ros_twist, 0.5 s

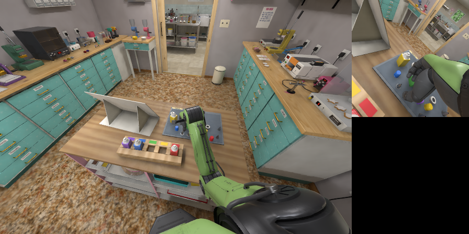R 537 -197 146, -1 0 -100, 99 -17 -1, 36, tips 15 21 124, 24 72 125, 6 72 125, -10 40 65. Base. Head -17 46. Camera 127 -24 682, 67 -21 -72, -30 -95 0

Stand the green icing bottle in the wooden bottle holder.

twist: {linear: {x: 0.138, y: -0.129, z: -0.018}, angular: {x: 0.00, y: 0.01, z: -0.36}}
gripper: {position: 0.036}
thumb: {thumb_x: 0.000, thumb_y: 0.000, thumb_z: 0.000}
index: {index_x: 0.000, index_y: 0.000, index_z: 0.000}
middle: {middle_x: 0.002, middle_y: 0.002, middle_z: 0.000}
ring: {ring_x: 0.000, ring_y: 0.000, ring_z: 0.000}
cmd_vel: {linear: {x: 0.000, y: 0.000}, angular: {z: 0.000}}
head: {pan: 0.00, tilt: 0.00}
